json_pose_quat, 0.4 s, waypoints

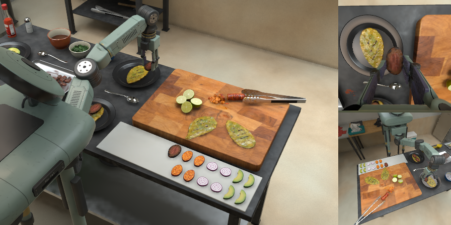R 876 34 109, 0 0 -100, 0 -100 0, 40. Base. Camera -512 -810 1228, 67 36 -66, 48 -88 1
{"arm": {"position": [0.876, 0.034, 0.109], "rotation": [0.000, 1.000, -0.001, -0.001], "gripper": 0.040}, "base": [0.000, 0.000, 0.000]}

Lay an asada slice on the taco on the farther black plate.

{"arm": {"position": [0.873, 0.044, 0.103], "rotation": [0.000, 1.000, -0.001, 0.000]}}
